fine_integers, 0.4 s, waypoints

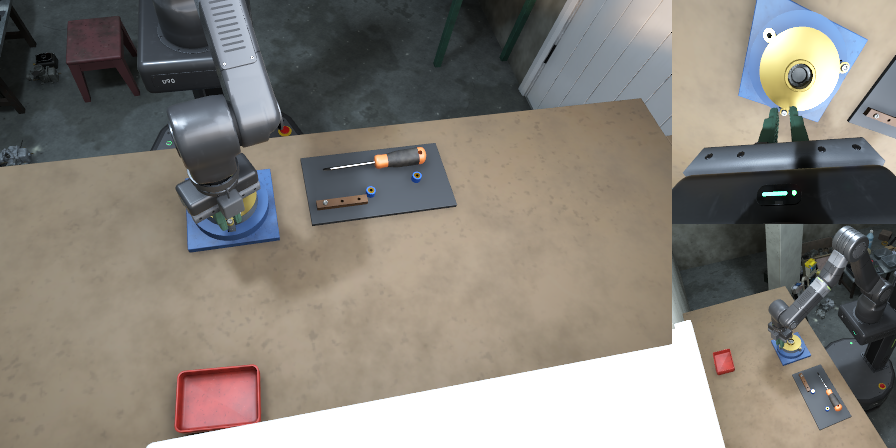R 597 47 70, 0 0 -100, -43 90 0, 15. Base. Camera 986 120 750, -46 13 -88, 18 98 6
59707,4667,6969,6981,-30621,10,1531,0,0,0

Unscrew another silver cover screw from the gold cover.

59692,4657,6985,6876,-30676,57,31,-9,-11,-2
